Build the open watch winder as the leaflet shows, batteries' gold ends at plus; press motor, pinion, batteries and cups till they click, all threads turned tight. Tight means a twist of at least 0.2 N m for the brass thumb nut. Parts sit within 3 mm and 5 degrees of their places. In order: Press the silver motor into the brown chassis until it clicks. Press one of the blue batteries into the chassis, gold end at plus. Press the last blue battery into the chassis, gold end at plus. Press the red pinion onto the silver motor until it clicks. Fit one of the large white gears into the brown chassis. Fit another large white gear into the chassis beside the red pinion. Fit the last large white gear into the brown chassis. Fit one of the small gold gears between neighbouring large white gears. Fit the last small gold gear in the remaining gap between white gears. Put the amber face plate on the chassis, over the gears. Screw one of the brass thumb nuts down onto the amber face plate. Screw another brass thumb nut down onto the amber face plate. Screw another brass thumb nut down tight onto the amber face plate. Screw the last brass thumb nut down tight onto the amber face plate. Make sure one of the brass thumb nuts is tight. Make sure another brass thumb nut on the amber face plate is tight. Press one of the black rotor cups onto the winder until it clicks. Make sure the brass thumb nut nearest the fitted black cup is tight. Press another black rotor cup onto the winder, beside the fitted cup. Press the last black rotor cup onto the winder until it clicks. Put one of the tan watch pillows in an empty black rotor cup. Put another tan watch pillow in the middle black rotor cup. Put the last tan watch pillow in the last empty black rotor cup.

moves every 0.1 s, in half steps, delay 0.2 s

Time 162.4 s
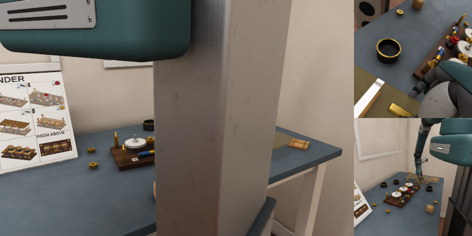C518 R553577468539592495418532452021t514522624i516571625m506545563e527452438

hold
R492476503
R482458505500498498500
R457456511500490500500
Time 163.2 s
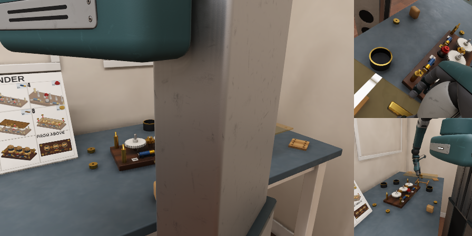C518 R542569470539592499423531444021t516522624i516571625m506545563e518441441

R404476502498474502500
R406476496498474502500
R405476490498472502500
R407476482500472502500
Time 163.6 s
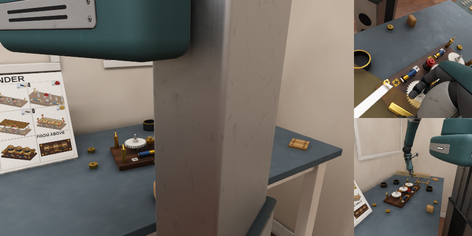C518 R521564472537593504436529429021t516522624i516571625m506545563e504434443

R410476476500474500500
R422478473500478500500
R440484474500482500500
R469490484500490500500
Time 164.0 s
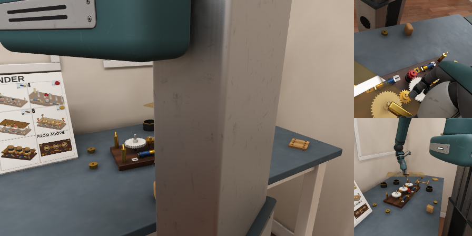C518 R500559468534593511451528418021t516522624i516571625m506545563e490426442

R492494495
hold
hold
hold
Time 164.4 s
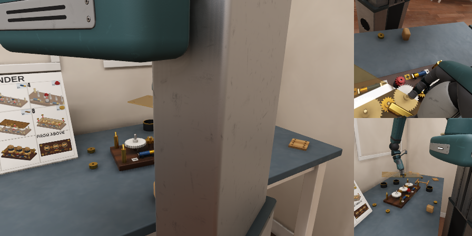C518 R494558465533593513456527415021t516522624i516571625m506545563e486424442

hold
B499500502
B497500507
B494500514
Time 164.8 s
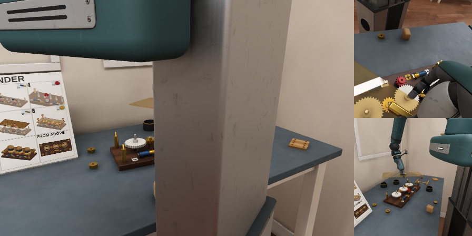C518 R495558465533594513456527415021t516522624i516571625m506545563e487425441

B491500521
R496498498 B488500528
B485499536
B482499543
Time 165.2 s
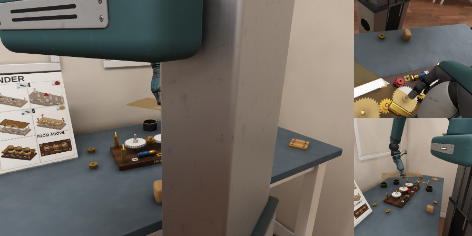C518 R492558464533594514460527413021t516522624i516571625m506545563e485425439

B480499548
B477499553
B475499559
R496498497 B472498565
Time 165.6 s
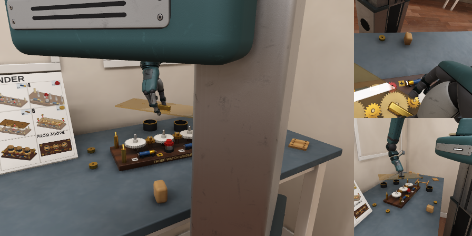C518 R484558458530593518472527408021t516522624i516571625m506545563e480425432

B470498570
B469498572
B468498575
B466497580
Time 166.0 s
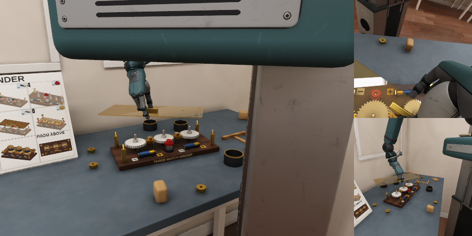C518 R474558446526593524491527404021t516522624i516571625m506545563e475425420

B465497581
R496496498 B465497582
B464497582
B464497584
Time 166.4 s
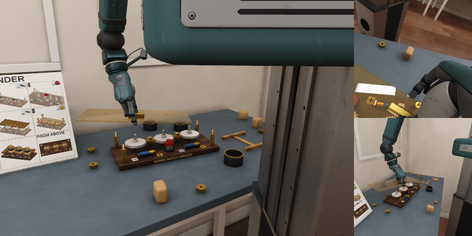C518 R466558431520593530514527405021t516522624i516571625m506545563e473425405

B464497583
B465497583
B465497581
B466497579
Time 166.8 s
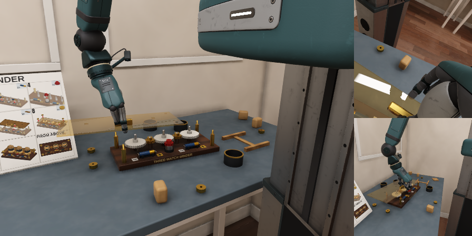C518 R461558413512593534538527411021t516522624i516571625m506545563e475425390

B468497575
B469497572
R499498498 B471497568
B473498563
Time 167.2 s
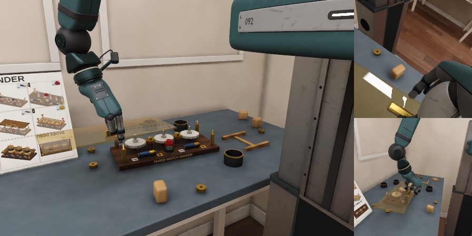C518 R461558396503593535557527423021t516522624i516571625m506545563e480425377

B475498556
B477498552
B480498547
R499498498 B482498542
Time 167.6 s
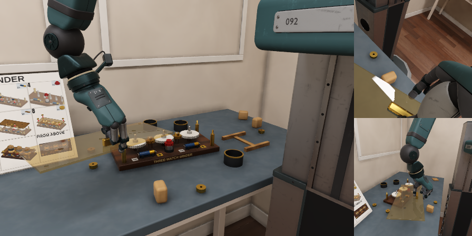C518 R465558382496593535571527435021t516522624i516571625m506545563e486425368

B485499535
B488499528
B491499522
R500500498 B494499515
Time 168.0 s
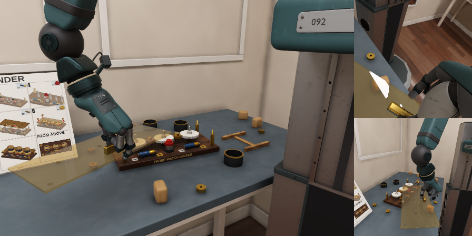C518 R468558375492593535578527444021t516522624i516571625m506545563e491425363

R500498500 B498499508
B500499501
B500499493
B500499483
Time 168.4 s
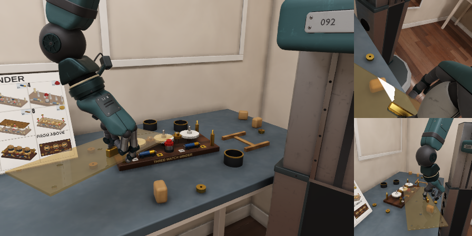C518 R469558373491594534580527446021t516522624i516571625m506545563e492424363

B500499472
R500498500 B500499464
B500499456
B500499448
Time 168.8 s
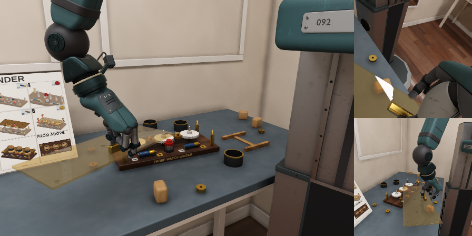C518 R470558380493594535576527442021t516522624i516571625m506545563e492425369

B500499441
R500498500 B500499435
B500499430
B499499425
